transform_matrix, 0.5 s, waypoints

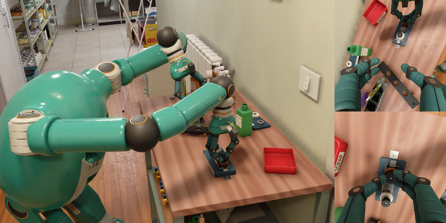R 568 50 57, 1 0 -100, -74 -67 -1, 12, tips 0 -15 145, 12 14 146, -12 14 146. L 443 201 185, 41 -4 -91, -65 -71 -26, 46, tips 0 32 145, 12 -31 147, -12 -31 147. Base. Camera 752 -947 688, -31 85 -42, 95 31 -6
right matrix: 0.670 -0.742 0.008 0.568 -0.742 -0.670 0.004 0.050 0.002 -0.009 -1.000 0.057; gripper: 0.012; thumb: 0.000 -0.015 0.145; index: 0.012 0.014 0.146; middle: -0.012 0.014 0.146
left matrix: 0.639 -0.652 0.408 0.443 -0.701 -0.712 -0.040 0.201 0.317 -0.261 -0.912 0.185; gripper: 0.046; thumb: 0.000 0.032 0.145; index: 0.012 -0.031 0.147; middle: -0.012 -0.031 0.147
base: 0.000 0.000 0.000

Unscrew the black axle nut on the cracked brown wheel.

right matrix: 0.789 -0.614 0.005 0.568 -0.614 -0.789 0.004 0.050 0.002 -0.006 -1.000 0.058; gripper: 0.019; thumb: 0.000 -0.020 0.145; index: 0.012 0.018 0.146; middle: -0.012 0.018 0.147
left matrix: 0.639 -0.652 0.408 0.442 -0.701 -0.712 -0.040 0.201 0.316 -0.261 -0.912 0.185; gripper: 0.047; thumb: 0.000 0.033 0.146
